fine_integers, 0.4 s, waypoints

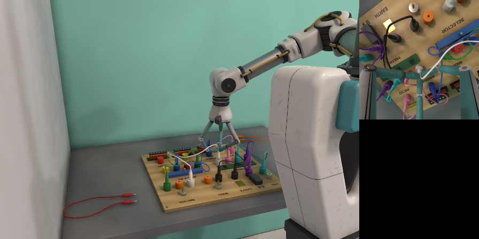R 563 -133 44, -1 0 -100, 93 37 -1, 1, tips 0 -4 165, 10 6 167, -4 4 165. Base. Camera -262 416 516, 86 -40 -31, -43 -90 -1
56284,-13273,4375,-17542,-25989,44,121,0,-392,16497,969,616,16710,-383,411,16539,0,0,0

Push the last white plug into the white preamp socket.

55791,-13718,3202,-17543,-25993,81,3136,0,1802,14829,-2037,-1151,14323,2261,-1314,14317,9,-18,-1
